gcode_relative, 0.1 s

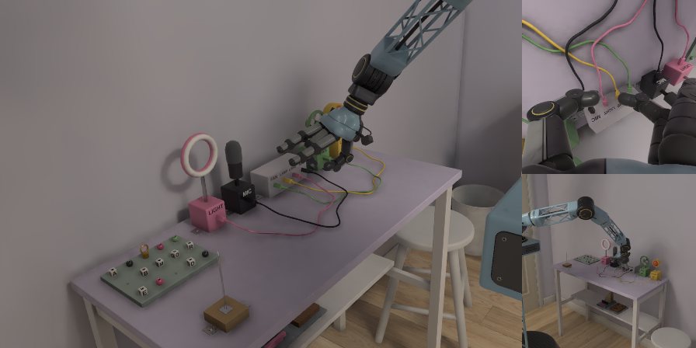R 790 -357 79, 37 38 -85, 22 85 47, 28, tips 0 -27 157, 30 121 160, 0 24 160, -30 123 159. Camera 46 647 625, 63 -66 -40, -75 -66 -9

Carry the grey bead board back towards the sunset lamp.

G91 G1 X-12.6 Y21.2 Z5.4 A-0.2 B1.2 C-2.7 S27.5
M100 (index) 0.0 1.4 -1.5
